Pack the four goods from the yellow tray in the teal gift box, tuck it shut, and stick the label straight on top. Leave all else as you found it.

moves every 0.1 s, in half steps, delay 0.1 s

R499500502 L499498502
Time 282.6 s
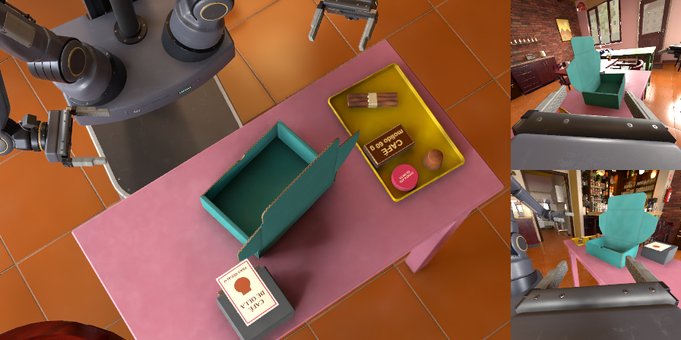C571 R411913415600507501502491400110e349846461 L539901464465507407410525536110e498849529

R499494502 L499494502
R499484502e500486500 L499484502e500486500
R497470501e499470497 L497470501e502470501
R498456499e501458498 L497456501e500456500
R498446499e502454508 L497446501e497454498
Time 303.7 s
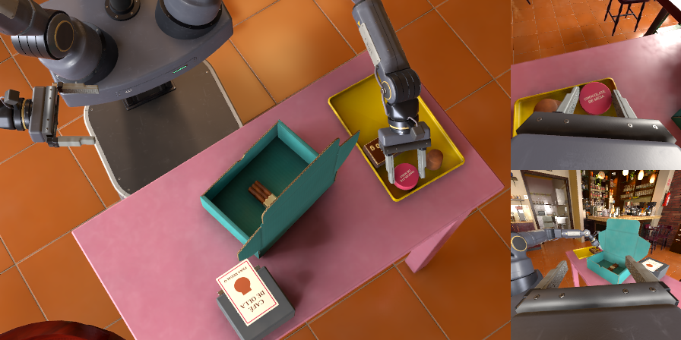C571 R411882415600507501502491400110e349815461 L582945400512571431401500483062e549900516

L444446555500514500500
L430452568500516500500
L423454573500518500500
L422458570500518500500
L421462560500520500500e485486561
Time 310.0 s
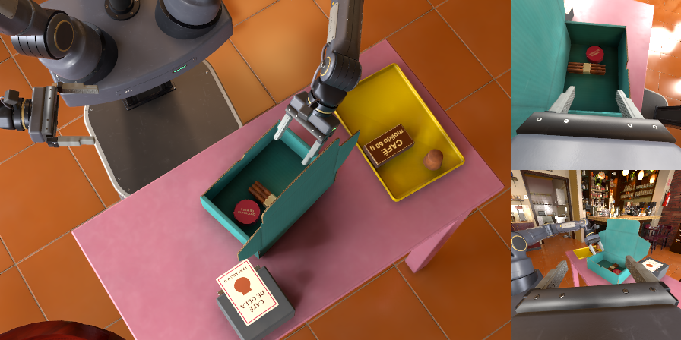C571 R411882415600507501502491400110e349814460 L518926415456578456431502572078e549893517

L580504573505512496500
L582506557505512496500
L587508542506512494500
L591512526504510493500
L598516511504510493500e503506472
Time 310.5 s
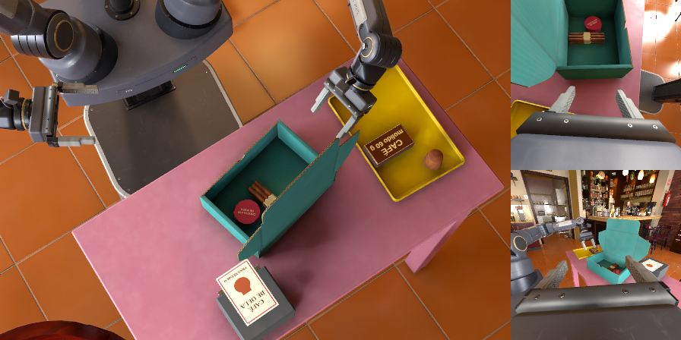C571 R411882415600507501502491400110e349814460 L540928428455582463438501579078e549893525

L598518495505510496500e505510447
L601520483506510494500
L603522475504510493500
L602520472504510493500
L583518477503506495500
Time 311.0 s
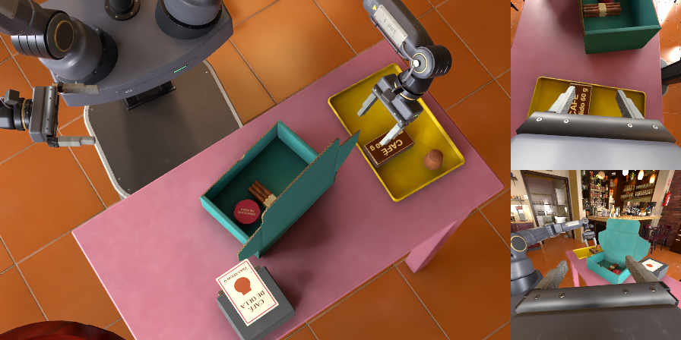C571 R411882415600507501502491400110e349815461 L567934425455584471446501584078e549894506

L561512483503504495500
L531506490502502497500
hold
hold
hold
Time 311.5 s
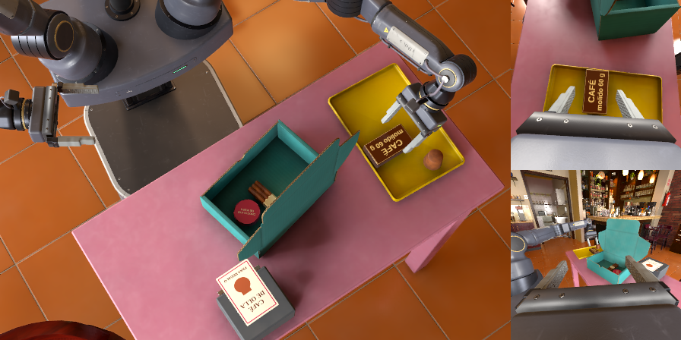C571 R411882415600507501502491400110e349815461 L575936422456586473448500585078e547893494

hold
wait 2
L496498500
hold
L497498501
hold
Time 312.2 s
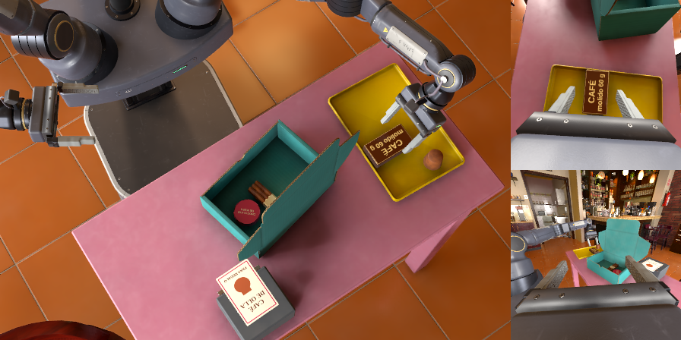C571 R411882415600507501502491400110e349815461 L575936422456586473448500585078e547893494

hold
L496510500500500500497
L492524498500500500496
L488540497
L486548496
L489546496500500500497
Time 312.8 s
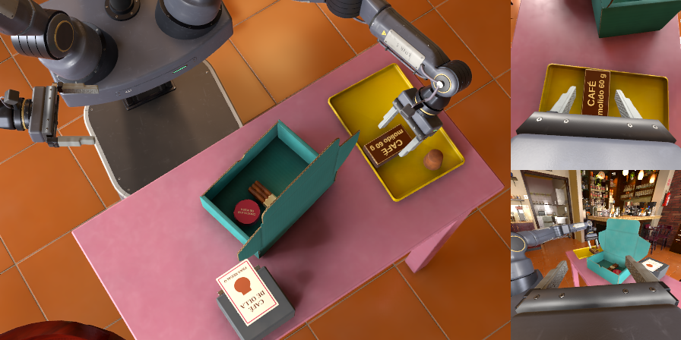C571 R411882415600507501502491400110e349815461 L573943421456586473448500585074e547897495

L490540497
L492528498498500499497
L496518500
L497506501500500500497
hold
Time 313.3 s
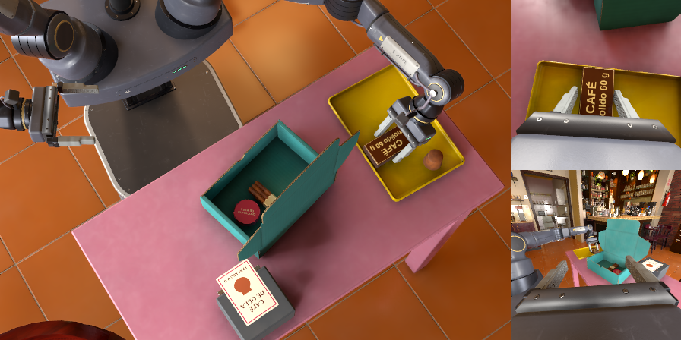C571 R411882415600507501502491400110e349815461 L572950420456586473448500585065e547901496

L497498501500500500497
hold
L497498501500500500497
hold
hold
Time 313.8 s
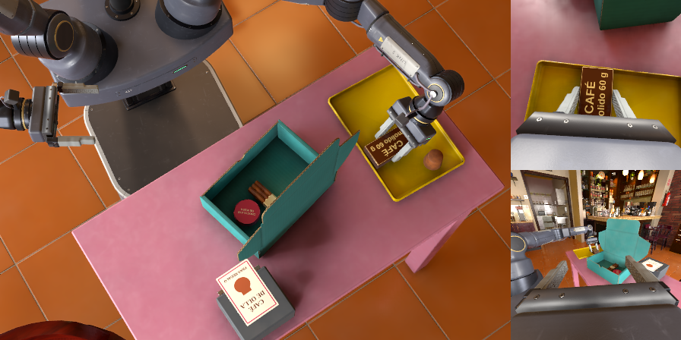C571 R411882415600507501502491400110e349815461 L572950420456586473448500585060e547901496

L498482503
L495466504
L485452510501492498500
L470450520500482500500
L454454531498472499500
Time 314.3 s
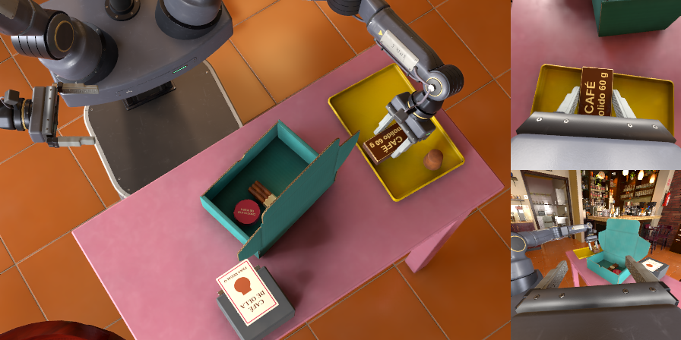C571 R411882415600507501502491400110e349815461 L569942422458586471443500582060e548897503

L444464539500466500500
L438466542500462500500
L436466541499460502500
L438468542499462502500e487482597
L439468541499462502500
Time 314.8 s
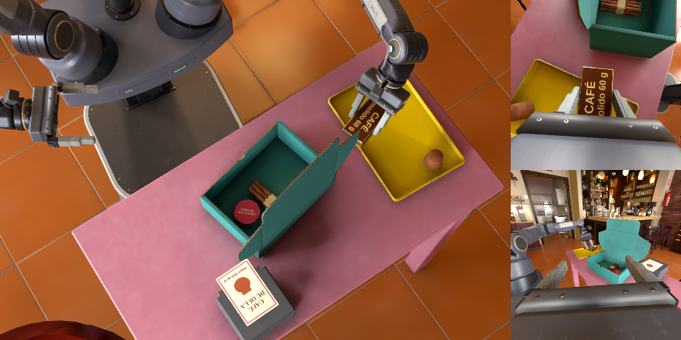C571 R411882415600507501502491400110e349814460 L554934432470586458420501559060e548892530

L440468539500462500500
L441470533500462500500
L443474522500462500500
L448478509501462503500
L454482492501462503500
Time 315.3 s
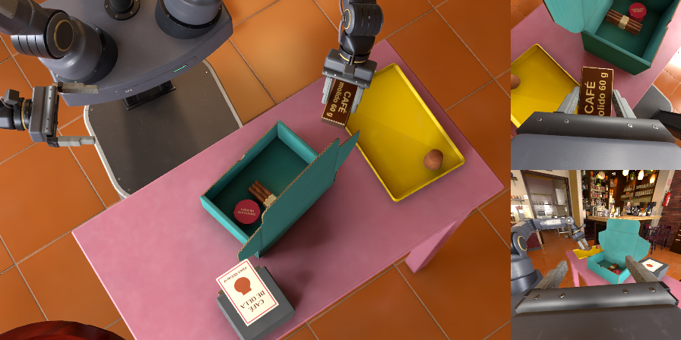C571 R411882415600507501502491400110e349814460 L540927438486586451404501529060e543881545

L459486478500462500500
L461492463500462500500
L466494452500462500500e503450448
L468496444499460502500e504454430
L467496441500460500500e503456420
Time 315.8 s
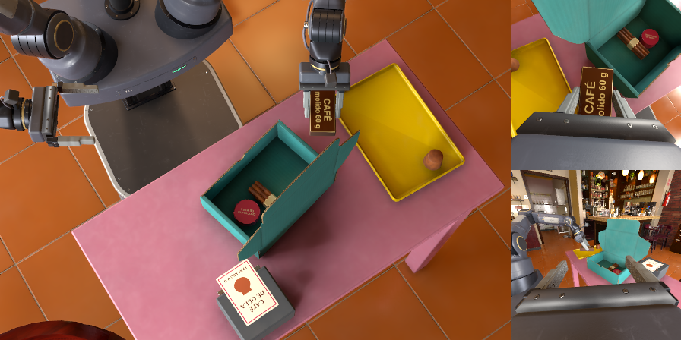C571 R411882415600507501502491400110e349815461 L531925428503586449400500495060e542867535

L469496442500460500500
L469496442498460499500
L469496442498460499500
L469496442500462500500
L469496442500462500500e491496397
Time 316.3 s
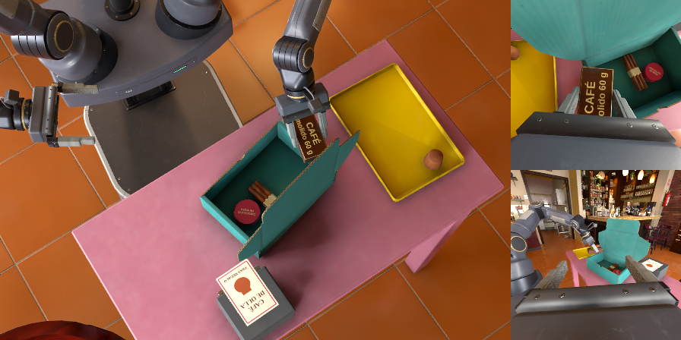C571 R411882415600507501502491400110e349815461 L523925413520586453408501462060e541859511

L470498445500462500500e489504401
L467498446500460500500e481504398
L469500447500462500500e475506400
L474512457498470499500
L480524470498478499500
